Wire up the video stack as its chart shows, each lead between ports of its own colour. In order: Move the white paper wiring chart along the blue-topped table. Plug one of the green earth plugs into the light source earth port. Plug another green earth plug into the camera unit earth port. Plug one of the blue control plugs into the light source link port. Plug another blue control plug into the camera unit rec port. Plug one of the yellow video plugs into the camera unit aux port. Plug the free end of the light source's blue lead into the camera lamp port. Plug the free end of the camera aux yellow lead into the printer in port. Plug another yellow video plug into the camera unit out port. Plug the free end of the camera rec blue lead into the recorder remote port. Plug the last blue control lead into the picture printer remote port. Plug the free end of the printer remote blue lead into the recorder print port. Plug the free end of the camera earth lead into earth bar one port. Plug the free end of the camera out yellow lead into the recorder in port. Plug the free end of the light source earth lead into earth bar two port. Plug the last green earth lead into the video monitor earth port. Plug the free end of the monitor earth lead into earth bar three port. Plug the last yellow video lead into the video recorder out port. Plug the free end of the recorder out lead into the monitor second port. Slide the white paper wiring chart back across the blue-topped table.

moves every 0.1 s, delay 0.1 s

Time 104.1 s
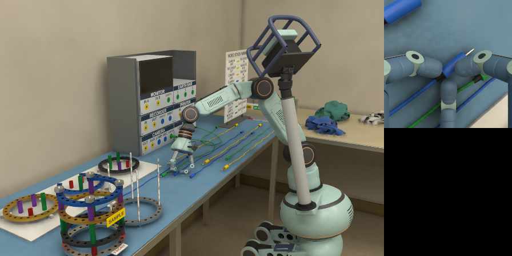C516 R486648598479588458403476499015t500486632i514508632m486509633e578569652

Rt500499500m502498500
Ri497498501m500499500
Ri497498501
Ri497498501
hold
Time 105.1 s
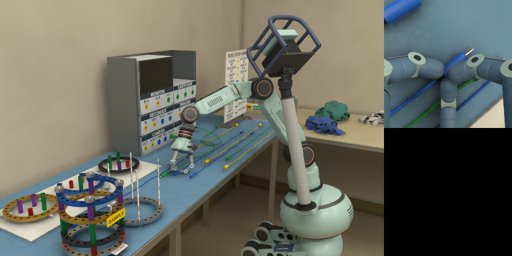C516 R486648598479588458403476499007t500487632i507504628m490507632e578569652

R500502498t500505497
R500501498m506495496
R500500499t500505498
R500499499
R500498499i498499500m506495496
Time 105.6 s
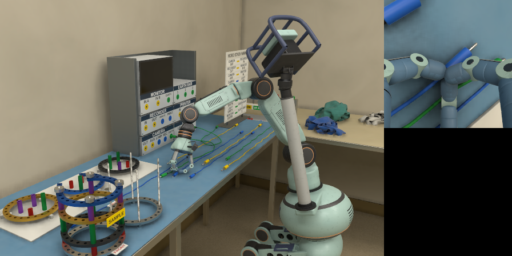C516 R486648598479588458403477499002t500489631i505502628m492506631e578569652

R500494500t500504498i498499500m505496497
R500489500t500503499i499500501m504496498
R500482500m504496497
R500478500i498499500m505496497
R500485500t500504498
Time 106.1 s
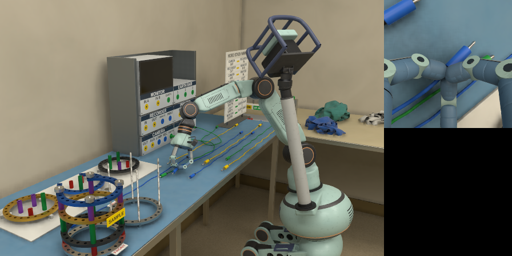C516 R486642598479588458403477499002t500490632i505503629m492506632e579569652

hold
R500500500
hold
R500497501t500505497i496498498m507495495
R500485503500501499500t500507495i494497496m509494493
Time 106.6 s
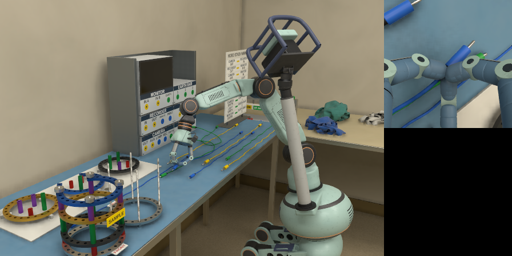C516 R486639598479588458403477499001t500490632i505502630m492506633e580568652

R500473510501504499500t500508495i493496495m510493492
R503475531502511497500
R505483553502519496500
R506496563502523495500
R506505567502526495500t500508494i492496494m511493491
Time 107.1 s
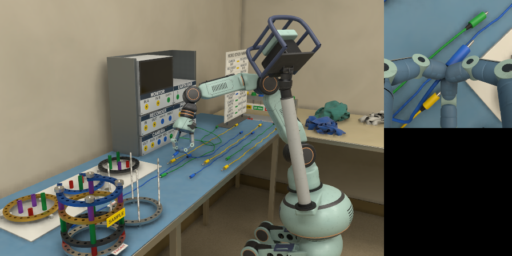C516 R487629615475590464404481519001t500490633i505502630m492506633e585565656

R506508568503526496500t500510494i491495494m512492490
R507508569503527496500t500511492i490494492m513491488
R507508569503528497500i489494491m514490488
R508508567503528498500t500511492
R509508568503528500500
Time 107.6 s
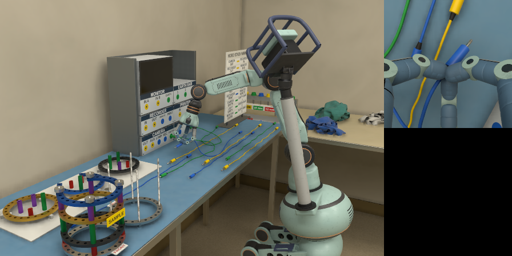C516 R490633653468593482424486564000t500490633i504503630m492506633e595561663

R510507567503529501500
R511505565504530503500
R514504565504531506500
R518502564504531510500
R519502561505531513500
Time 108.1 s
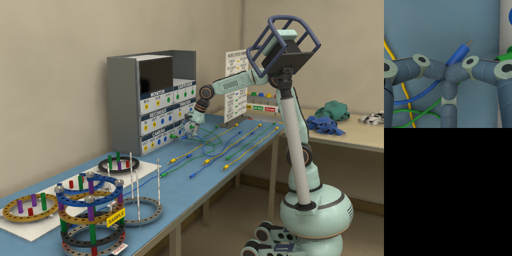C516 R497636690458591506471480593000t500491633i504503630m492506633e603558665

R512505556504528514500
R502510549503522512500
R491514535502513507500
R485514521502506504500
R489509510
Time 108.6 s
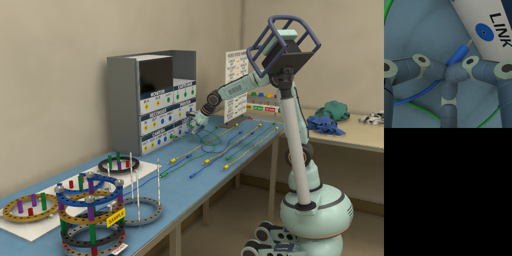C516 R498640716448581529513474596000t500491633i504503630m492506633e606558665

R496503503t500510493i491495493m513491489
Rt500508494i493496494m511492491
hold
hold
hold
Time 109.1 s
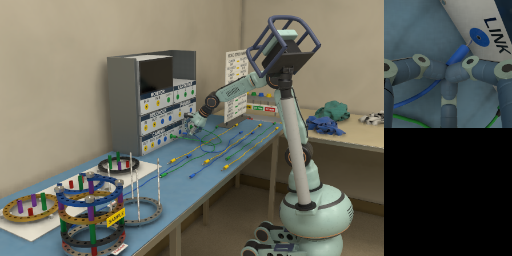C516 R496642718448580530514473595000t500490633i505503630m492506633e603559667

R499499500502501502500
R498497500503502505500
R498497500502502505500
R498499501
R498503504
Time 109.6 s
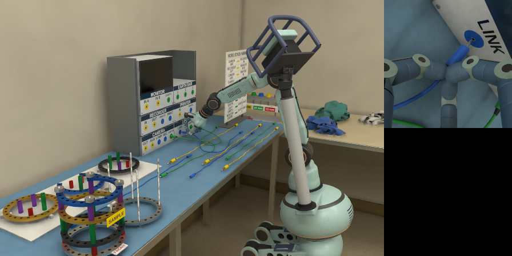C516 R495641718444576533518472594000t500490633i505503630m492506633e604558666

R498505505
R497503504
R497500501
R498499500
Rt500509494i491495494m512492490
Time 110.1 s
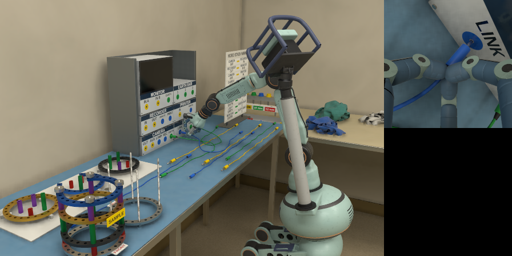C516 R494642719444576533518472594000t500490633i505503630m492506633e602559667

Rt500510493i490494493m513491489
Rt500511492i489494491m515490487
R498499501
R496498502500501499500
R494498503499502498500
R492499503499501498500
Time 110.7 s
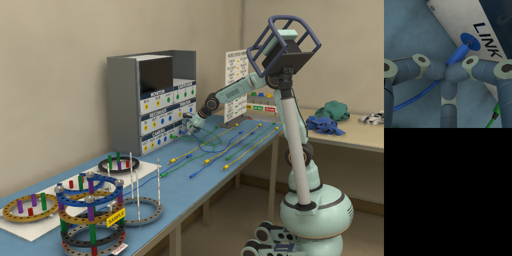C516 R494641720446577534519472594000t500490633i504502630m492506633e602559667

R492500504
R491500505
R489500506
R489500507
R490501507500501500500
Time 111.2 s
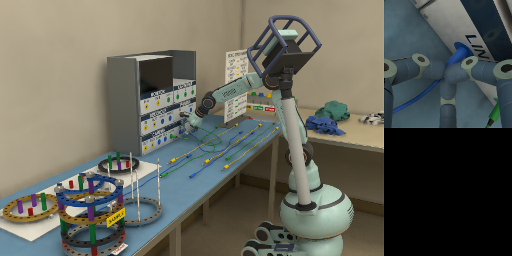C516 R491641721447578533518472594001t500490633i504502629m491505634e598561669

hold
hold
R496501503500500501500
R500501500
R503501499
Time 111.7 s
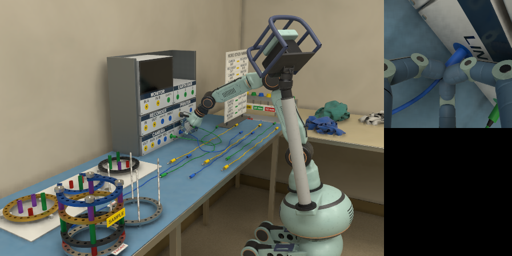C516 R491641721447578533519472594001t500489633i503502629m490505634e598561669

R505501498
Rt500510493i492495493m514491488
R503500499t500511492i490494492m515490487
Rt500512491i489494491
hold
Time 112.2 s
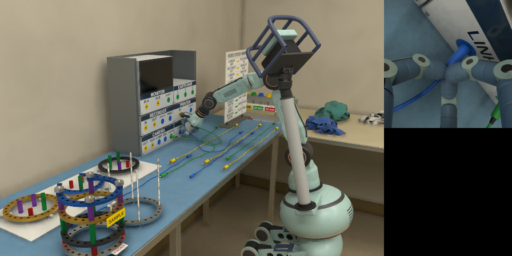C516 R492641720447578534519472594000t500490633i504502630m492506634e599560668

hold
hold
Rt500509494i492496494m511492490
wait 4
Ri492495494
hold
Rt500508494i492496494m511492491
R500499499t500504496i497498497m506495494
R502496498t500497498i505503500m498500497
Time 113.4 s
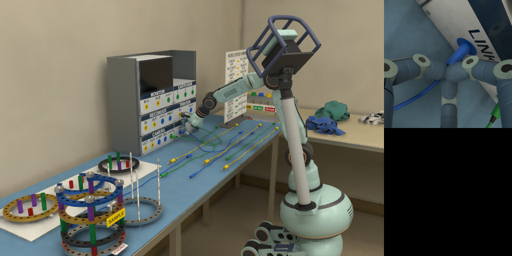C516 R492641720447578534519472594000t500491633i504502631m493506634e600560668

R506487494501498498500t500492500i510506502m492503499
R509480488502494496500i510506502
R506483478506485489500t500495501
R502490470510477482500
R499496468511472479500
